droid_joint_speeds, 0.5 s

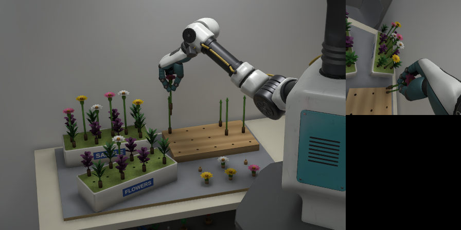R joints 43 37 75 41 -83 -20, 585 -486 230, 3 -5 -100, 98 19 2, 0, tips 15 41 123, 23 53 124, 6 49 123, -10 42 56, -22 42 51. Torso joints 376. Base. Camera -162 1010 989, 40 -80 -46, -90 -43 -2

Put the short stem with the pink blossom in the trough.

[0.18, -0.40, 0.16, -0.10, -0.36, -0.22, 1.00, 0.000, 0.000, 0.000, 0.000, 0.000, 0.000, 0.000, -0.003, -0.002, 0.001, 0.003, -0.001, 0.000, 0.000, 0.000, 0.000, 0.000, 0.000, 0.000]
